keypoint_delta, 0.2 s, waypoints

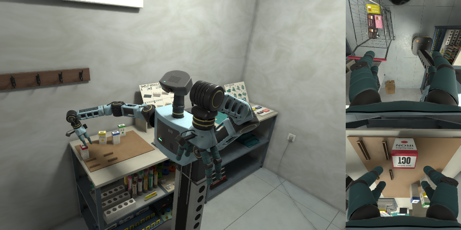R -576 827 1317, 25 95 19, -63 1 78, 81, tips 19 -49 131, 19 49 131, -19 49 131, -19 -49 131. L 98 388 515, 0 100 0, -62 0 79, 112, tips 19 66 131, 19 -66 131, -19 -66 131, -19 66 131. Base. Camera 969, 3 40 91, 100 -6 0

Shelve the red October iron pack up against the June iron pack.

R499502501500502495497500505t500500500i500500500m500500500r500500500 L501500500 B500500500
